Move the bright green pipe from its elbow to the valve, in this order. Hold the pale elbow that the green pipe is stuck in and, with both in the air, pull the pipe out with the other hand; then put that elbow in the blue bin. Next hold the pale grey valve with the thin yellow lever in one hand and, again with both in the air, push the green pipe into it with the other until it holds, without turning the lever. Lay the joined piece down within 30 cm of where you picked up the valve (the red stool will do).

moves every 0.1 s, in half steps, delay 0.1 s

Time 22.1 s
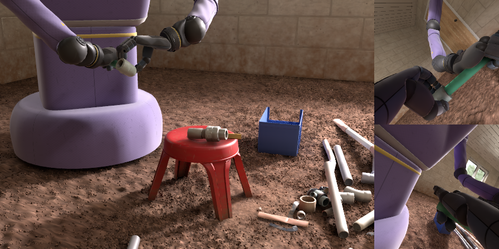C517 R447551548513580559562447558000t559582566i526526564m507526564e381475510 L463540512448581474569558543024t521481606i526441606m507441606e517493598

L513492484
R491502521 L515492483
R489502522 L516494481
R490500524 L516492481
R490500524 L518490480
hold
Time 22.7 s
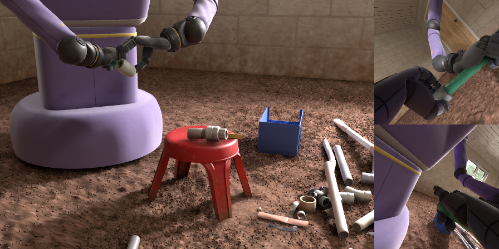C517 R447551548513580559562447558000t559582566i526525564m507525564e381475510 L463540512448581475569558543024t522481606i526441606m507441606e516493598

L518492480
Ri500500491m500500491
Ri500500493m500500493
Ri500500495m500500495
hold
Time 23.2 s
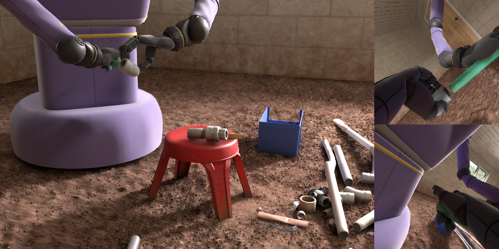C517 R445552551514581558562447559000t561581566i526525565m507525565e379475510 L466540509449582472569558544024t520481605i526441606m507441606e517492596

hold
R500496500
Lt503466486
hold
hold
R496496500 L501496497
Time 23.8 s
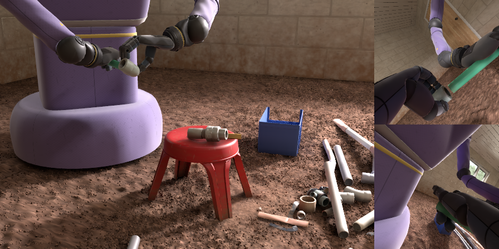C517 R445551550514581558562447559000t561581567i526525565m507525565e379475510 L466540509449582472569558544024t520481606i526441606m507441606e517492596

R493496499 L504496494
R487496495 L510498494502498499500
R480496493 L519500499504494498500
R475496491 L533504512505490496500
R473494492 L545510531508484492500e533492538
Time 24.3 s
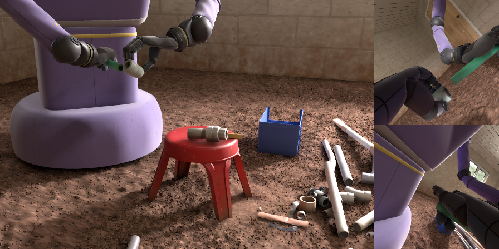C517 R441551549514581557562447559000t561581567i526525565m507525565e376474508 L470541509452583472568555548024t520481606i526441606m507441606e518492598

R475494491 L556514552511476489500
R480494493 L562518567514472488500
R485496495 L564520575516470487500
R490496498 L566520576515470485500
R493496499 L566520576515470485500e549458562
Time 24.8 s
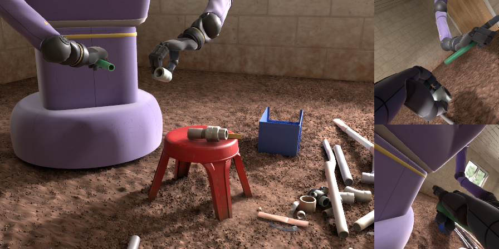C517 R437550547514581558561447559000t561581567i526525565m507525565e372473506 L488547527469592474558539572024t520481606i526441606m507441606e532485618

L566522576516470487500e547452552
L565520575514470488500t504466485e537456547
L560518572514472488500e510476561
L560520572514472488500e485494573
L563522574516470487500e469502578
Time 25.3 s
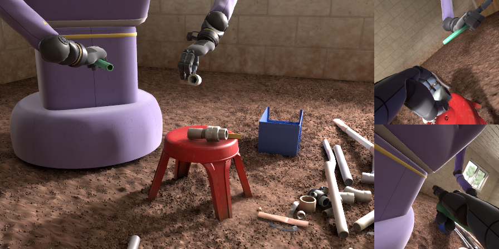C517 R436550547514581558561447559000t561581567i526525565m507525565e372473506 L506554548487598482539522590024t521480605i526441606m507441606e538476636

L565522575516468487500e463502574
L565522575517468484500e461502568
L567522574517470484500e458502561
L567522574515470485500e455504553
L566522576515470485500
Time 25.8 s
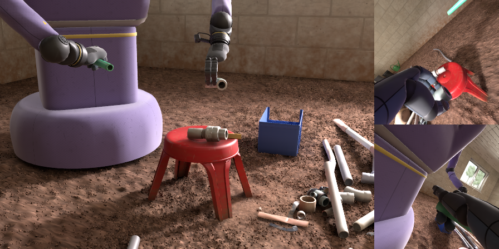C517 R436550547514581557562447559000t561581567i526525565m507525565e372473506 L525560569503600496512503599024t522480605i526441606m507441606e527476654

L565524575517470484500
L567524572517470484500
L567522572516470487500
L565522575516468487500
L565524573515468485500
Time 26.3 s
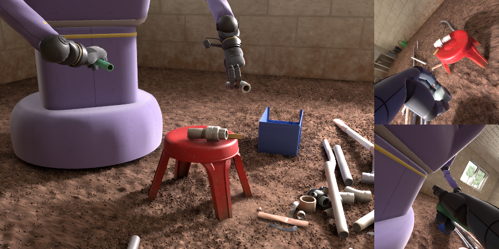C517 R436550547514581558562447559000t561581567i526525565m507525565e372473506 L544568590514598515482488598024t522480605i526441606m507441606e516477663

L567524572517470484500
L567522572517472484500
L567522572515470485500
L567522572515470485500
L568522571515470485500
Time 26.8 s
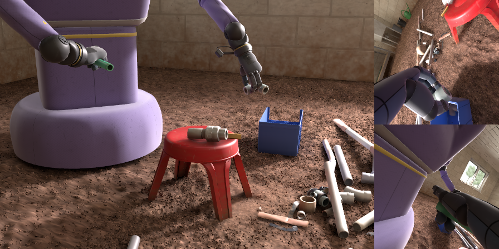C517 R436550547514581558562447559000t561581567i526525565m507525565e372473506 L563575611520592535452478585024t522480605i526441606m507441606e509482661

L568522571516470487500
L564526566516472487500
L557532559512476488500
L547540550509484490500
L538546539506490493500
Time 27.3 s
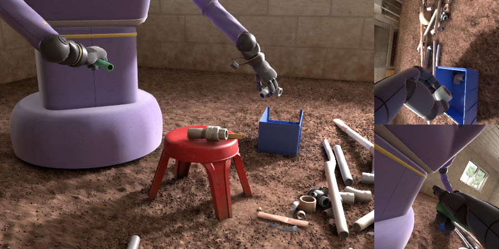C517 R436550547514581557562447559000t561581567i526525565m507525565e372473506 L580584629518584551431474568024t522480605i526441606m507441606e510489650

L526546526503494497500
L518542517
L514532512
L508520508
L502510506
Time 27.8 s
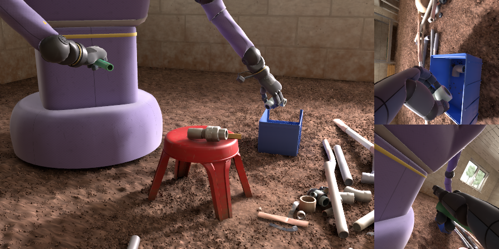C517 R436550547514581557562447559000t561581567i526525565m507525565e372473506 L585596634518583552429474566024t522480605i526441606m507441606e519492631

hold
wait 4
R498498501
hold
hold
L506488500
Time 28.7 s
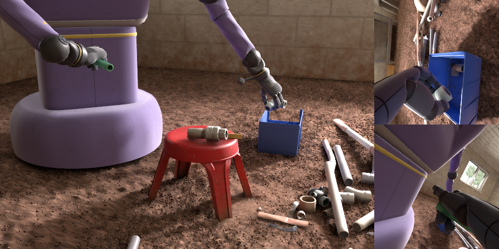C517 R436551547514581558562447559000t561581567i526525565m507525565e371473506 L585597634518583553429474565024t522480605i526441606m507441606e521491628

L514484498
L519484499
L517486499
L511488500
Lt503474492i500518493m500510497
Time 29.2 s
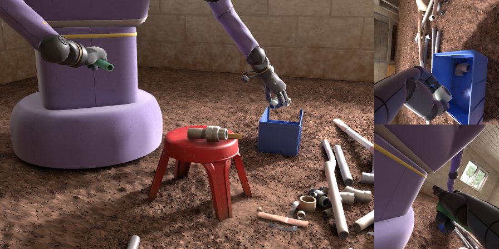C517 R436551547514581558562447559000t561581567i526525565m507525565e372473506 L589594634518583552429474566024t522480605i526441606m507441606e524490628

Lt501491498i500506498m500503499
Lt500501500i500499500m500499500
Lt500503500i500497500m500497500
Lt500504500i500495500m500495500
Lt498511500i500488500m500490500
